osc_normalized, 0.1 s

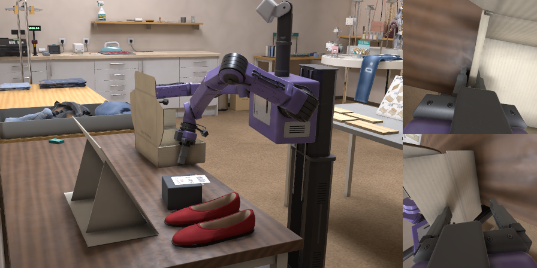R 519 -350 890, -17 77 -61, 12 -60 -79, 92. L 470 4 823, 28 16 -95, 22 -97 -10, 18. Base. Camera 810 1801 1379, -22 -95 -24, -97 23 2

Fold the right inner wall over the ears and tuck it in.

[-0.014, 0.105, -0.008, -0.048, -0.009, 0.005, -0.96, 0.000, 0.000, 0.000, 0.000, 0.000, 0.000, 0.74, 0.000, 0.000, 0.000]
